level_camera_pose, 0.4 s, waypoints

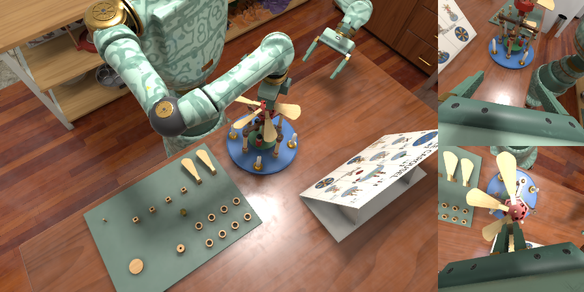R 116 723 531, 4 100 3, 41 -5 91, 11. L 315 820 752, -56 63 -54, -69 0 72, 110. Base. Camera 1765, -4 88 48, 100 5 0
R529681383504600503541495591011 L579705438444563446431500572110 B500500500

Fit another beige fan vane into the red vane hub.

R533686385505600503545495589000 L579705438444563446431501573110 B500501500
